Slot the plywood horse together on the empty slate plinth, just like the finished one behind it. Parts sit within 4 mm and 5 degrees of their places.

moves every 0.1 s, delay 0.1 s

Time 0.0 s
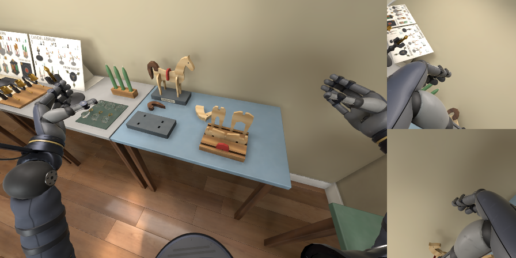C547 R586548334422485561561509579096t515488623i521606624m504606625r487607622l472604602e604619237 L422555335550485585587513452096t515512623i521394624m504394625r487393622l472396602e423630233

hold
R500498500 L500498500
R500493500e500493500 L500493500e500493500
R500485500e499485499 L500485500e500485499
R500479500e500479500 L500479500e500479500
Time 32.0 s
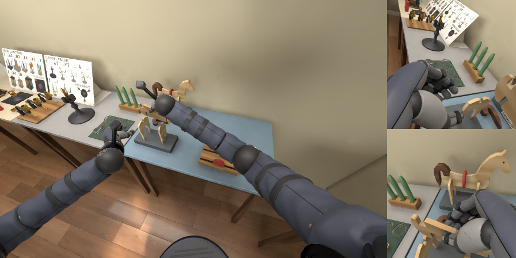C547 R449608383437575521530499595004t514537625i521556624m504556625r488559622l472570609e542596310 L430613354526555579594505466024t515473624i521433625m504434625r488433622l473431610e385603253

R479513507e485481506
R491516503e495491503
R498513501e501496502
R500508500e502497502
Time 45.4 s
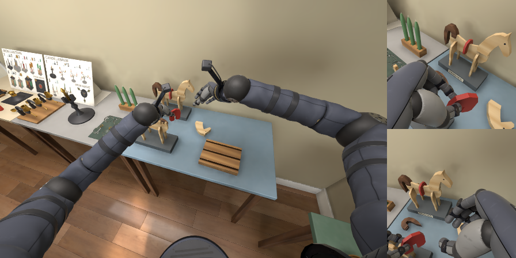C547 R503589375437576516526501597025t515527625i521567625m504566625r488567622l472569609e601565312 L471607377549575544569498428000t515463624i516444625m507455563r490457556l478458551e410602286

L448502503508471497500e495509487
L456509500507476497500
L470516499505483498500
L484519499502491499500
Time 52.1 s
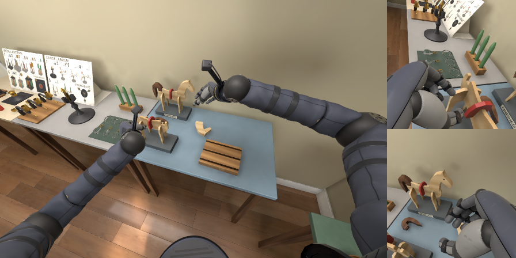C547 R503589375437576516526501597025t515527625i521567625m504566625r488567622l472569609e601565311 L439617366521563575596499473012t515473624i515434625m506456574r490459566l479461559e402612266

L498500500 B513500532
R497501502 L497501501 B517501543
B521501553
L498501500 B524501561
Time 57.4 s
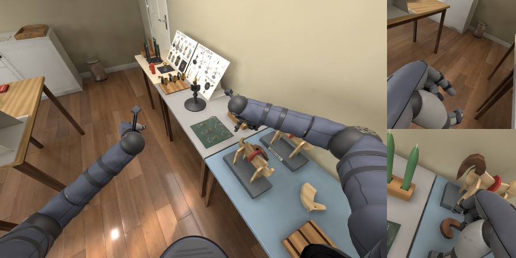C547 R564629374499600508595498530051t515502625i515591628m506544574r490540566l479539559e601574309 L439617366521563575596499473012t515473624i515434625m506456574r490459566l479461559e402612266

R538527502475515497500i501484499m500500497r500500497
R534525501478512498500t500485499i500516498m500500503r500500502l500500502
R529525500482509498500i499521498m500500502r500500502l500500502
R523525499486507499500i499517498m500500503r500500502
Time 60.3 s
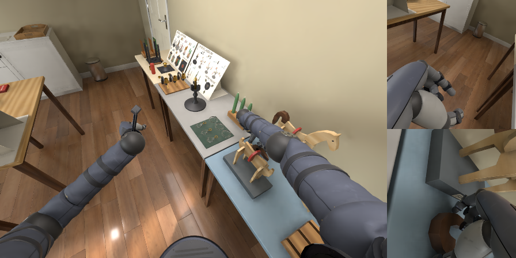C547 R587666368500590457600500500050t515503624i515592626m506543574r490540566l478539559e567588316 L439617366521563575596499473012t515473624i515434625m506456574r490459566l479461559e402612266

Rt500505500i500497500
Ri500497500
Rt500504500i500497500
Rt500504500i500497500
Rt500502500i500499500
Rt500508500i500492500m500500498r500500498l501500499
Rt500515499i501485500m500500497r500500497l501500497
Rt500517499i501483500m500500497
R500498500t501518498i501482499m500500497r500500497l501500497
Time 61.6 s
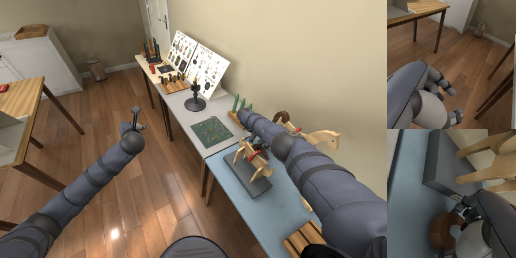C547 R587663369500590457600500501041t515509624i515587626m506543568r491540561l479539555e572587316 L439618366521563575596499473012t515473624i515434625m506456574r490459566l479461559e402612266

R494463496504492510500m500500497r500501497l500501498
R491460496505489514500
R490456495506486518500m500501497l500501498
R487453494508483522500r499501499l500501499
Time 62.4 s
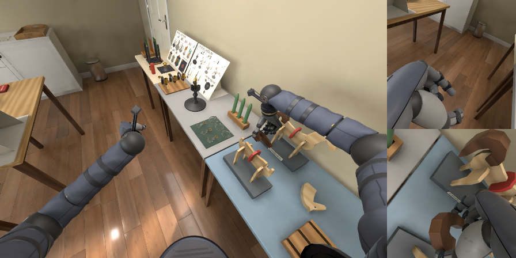C547 R578630365471590468582541541041t515509624i515587626m506544563r490541557l478541552e613571300 L439618366521563575596499473012t515473624i515434625m506456574r490459566l479461559e402612266

R483470495510479527500e522494475
R483474496510479527500
R484477496510479526500
R484480496510479526500
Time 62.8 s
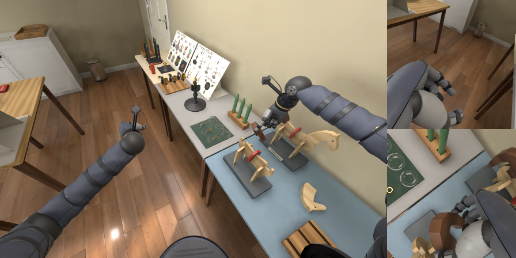C547 R570616363448579467544558568041t515509624i515587626m506544563r490542556l478542551e623568290 L439618366521563575596499473012t515473624i515434625m506456574r490459566l479461559e402612266

R484484496510479527500
R483488497510480527500
R484494497510480526500
R483500497510480526500
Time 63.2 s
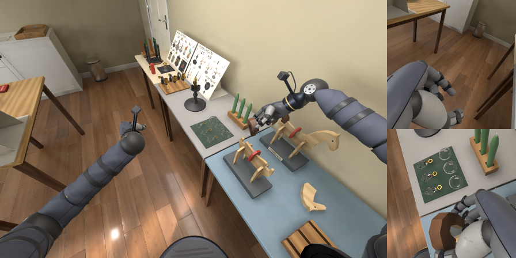C547 R562608360432561458498555583041t515509624i515587626m506544563r490542556l478542551e625571285 L439618366521563575596499473012t515473624i515434625m506456574r490459566l479461559e402612266

R485508497509483523500
R488515497507487518500
R492519498505491511500
R496519499502496505500
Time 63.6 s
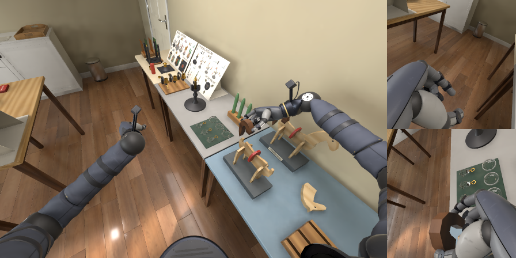C547 R556610358427543447461538584041t515509624i515587626m506544563r490542556l478542551e621581286 L439618366521563575596499473012t515473624i515434625m506456574r490459566l479461559e402612266

R499514500501499502500
R500508499
R500503499
hold
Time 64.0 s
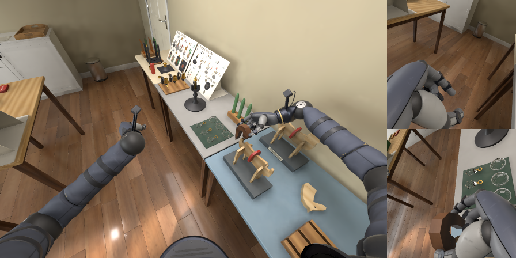C547 R555616358427540445456534583041t515509624i515587626m506544563r490542556l478542551e618585287 L439618366521563575596499473012t515473624i515434625m506456574r490459566l479461559e402612266

R500500500
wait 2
R500502500
R500504500501501500500
R500505500
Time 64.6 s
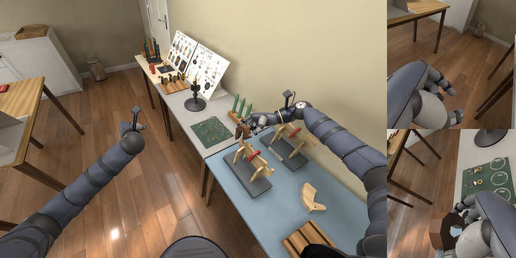C547 R555617358427541445456534583041t515509624i515587626m506544563r490542556l478542551e618585287 L439618366521563575596499473012t515473624i515434625m506456574r490459566l479461559e402612266

R500505500
R500505500
R499505500
R499505500
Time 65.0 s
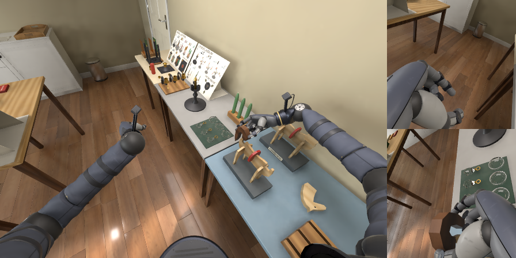C547 R555619358427541446457533584041t515509624i515587626m506544563r490542556l478542551e618586286 L439618366521563575596499473012t515473624i515434625m506456574r490459566l479461559e402612266

R500506499
R500505499
R500505500e500499501
R500505500
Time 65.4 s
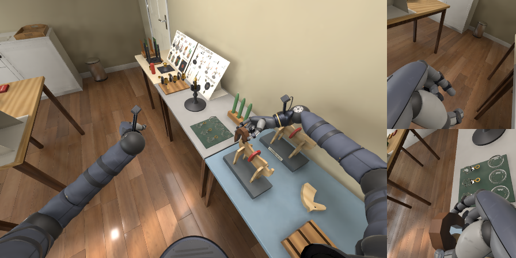C547 R555621358427541446457533584041t515509624i515587626m506544563r490542556l478542551e618587286 L439618366521563575596499473012t515473624i515434625m506456574r490459566l479461559e402612266

R500505500
R500505500
R500505500
R500505500
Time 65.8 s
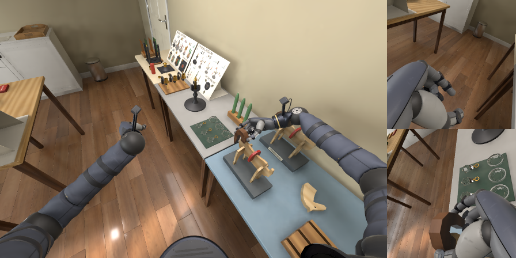C547 R555624358427541446457533584041t515509624i515587626m506544563r490542556l478542551e617587287 L439618366521563575596499473012t515473624i515434625m506456574r490459566l479461559e402612266

R500505500
R500503500
Rt499518499r500501500
hold
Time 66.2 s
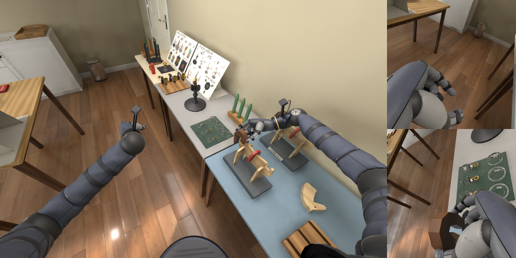C547 R555625358426541446457533584041t517509624i515587626m506544563r490542556l478542551e617588287 L439618366521563575596499473012t515473624i515434625m506456574r490459566l479461559e402612266

hold
hold
Rt499512499i501489500
Rt499503500i500497500
Rt500499500i500501500
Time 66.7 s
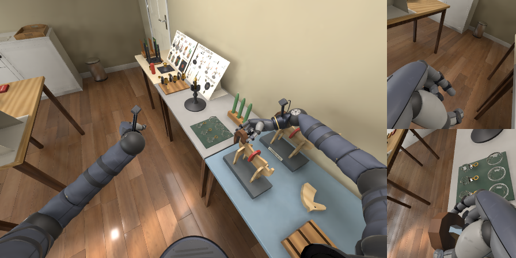C547 R555625358427541446457533584042t517509625i515587626m506544563r490543556l478542551e617588287 L439618366521563575596499473012t515473624i515434625m506456574r490459566l479461559e402612266

Rt500498500i500502500
R500501499t500497500i500503500
Rt500494500i500505500m500500501r500499501l500500501
Rt499491500i500507500m500499505r500499502l500498504
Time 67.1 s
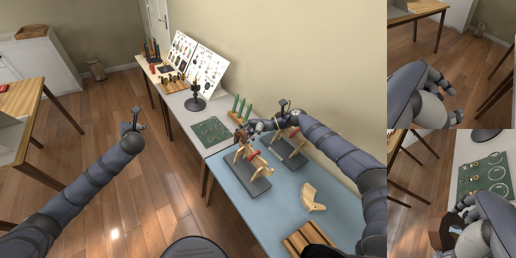C547 R555626358427541446457533584046t517506625i515589626m506544563r490543556l478542551e617588287 L439618366521563575596499473012t515473624i515434625m506456574r490459566l479461559e402612266

Rt499493500i500505500m500500506r500498506l500499503
Rt499497500m500500506r500499504l500499504
Rt499500500m500500506l500500503
Rr500500502l500500503
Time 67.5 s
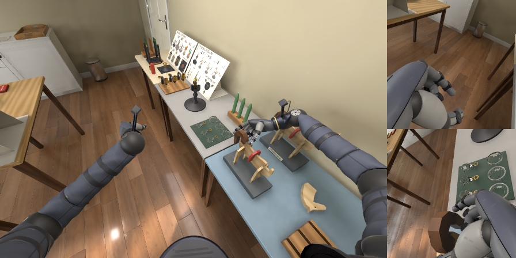C547 R555626358427541446457533584057t516497625i515596626m506544569r490541561l478541554e617588287 L439618366521563575596499473012t515473624i515434625m506456574r490459566l479461559e402612266

R501499501m500500503
R504498503r500500502l501500502
R508495507r500500502
R513491510r500500502l501499502
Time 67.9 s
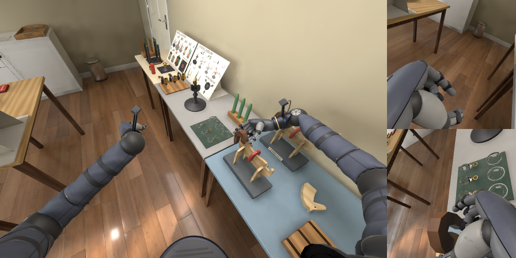C547 R556625359426541446457533584057t515498625i515596626m506544574r490541563l478540558e617588287 L439618366521563575596499473012t515473624i515434625m506456574r490459566l479461559e402612266

R518487515r500500502
R518483516
R509476514
R495469510
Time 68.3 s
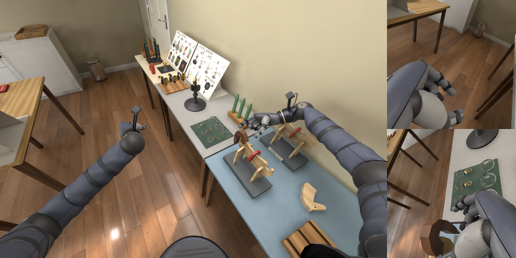C547 R562620364426541446457533584057t515498625i515596626m506544574r490541565l479540560e615585291 L439618366521563575596499473012t515473624i515434625m506456574r490459566l479461559e402612266

R478462504
R466457499e505487502
R461456497
R461457497
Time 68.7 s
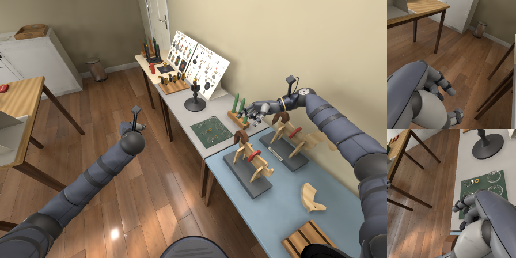C547 R555605366427541446457533584057t515498625i515596626m506544574r490541566l479539560e615580294 L439618366521563575596499473012t515473624i515434625m506456574r490459566l479461559e402612266

R465462497
R471469497
R482480498
R491490499
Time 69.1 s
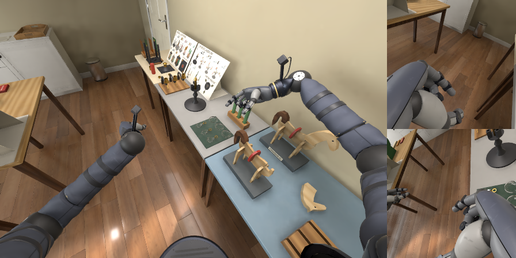C547 R540589365427541446457533584057t515498625i515596626m506544574r490541566l479539560e614576297 L439618366521563575596499473012t515473624i515434625m506456574r490459566l479461559e402612266

hold
hold
R500500500
B500500495
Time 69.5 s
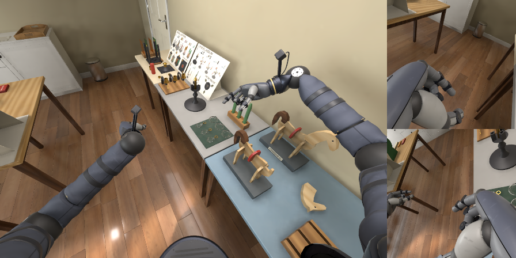C547 R538586365427541446457533584057t515498625i515596626m506544574r490541566l479539560e614576298 L439617366521563575596499473012t515473624i515434625m506456574r490459566l479461559e402612266

B500500485
B500500471
R503500499 L502499500 B500500457
L503499500 B501500445
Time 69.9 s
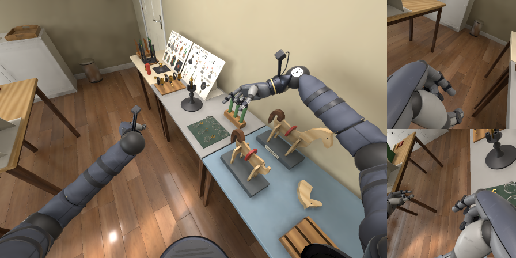C547 R538586365427541446457533584057t515498625i515596626m506544574r490541566l479539560e614576298 L440618366522563575596499473012t515473624i515434625m506456574r490459566l479461559e403612266

B501500436
R501500500 L501500501 B501500430
B500500426
L501500499 B500500424
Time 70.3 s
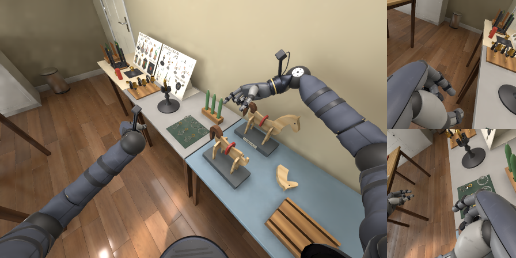C547 R538586365427541446457533584057t515498625i515596626m506544574r490541566l479539560e614576297 L440617366521563575596499473012t515473624i515434625m506456574r490459566l479461559e403612266

R501500499 B501500425
B501500429
B501500436
B500500446
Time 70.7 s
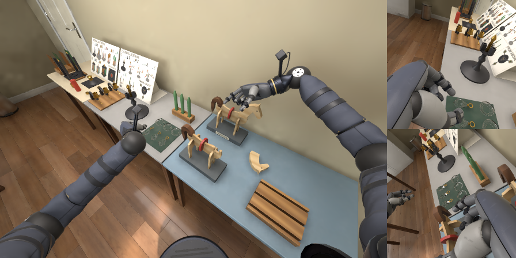C547 R538586365426541446457533584057t515498625i515596626m506544574r490541566l479539560e614576298 L440617366521563575596499473012t515473624i515434625m506456574r490459566l479461559e402613266

R498499499 B500500457
L498499499 B500500469
R498499500 B501500482
R498500501 L498501500
